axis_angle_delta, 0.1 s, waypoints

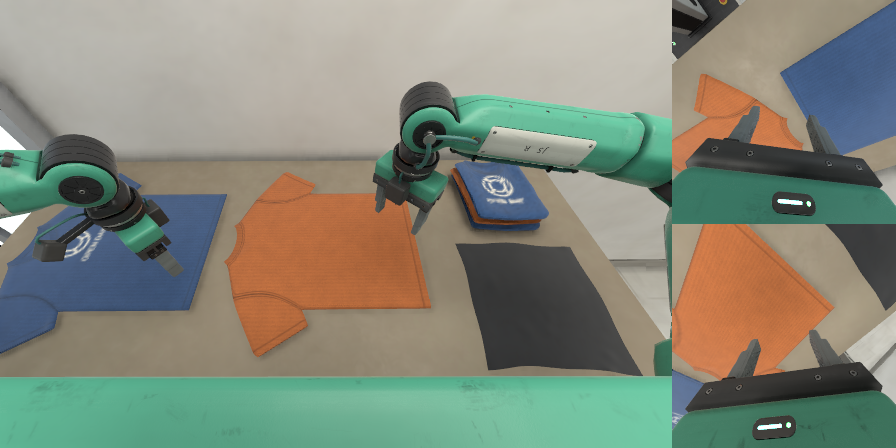R 466 -121 998, 0 0 -100, -66 -75 0, 73. L 392 323 968, -1 0 -100, 65 76 0, 70. Base. Head 0 52. Camera 130 1 1406, 61 0 -79, 0 -100 0

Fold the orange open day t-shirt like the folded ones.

right position: -1.6 -1.7 -2.0; rotation: -0.01 0.01 -1.00 8.5; gripper: 6.7
left position: -1.1 -2.6 -2.2; rotation: 0.02 -0.02 -1.00 4.7; gripper: 6.5
base: 0.0 0.1 0.0
head: 0.2 0.0
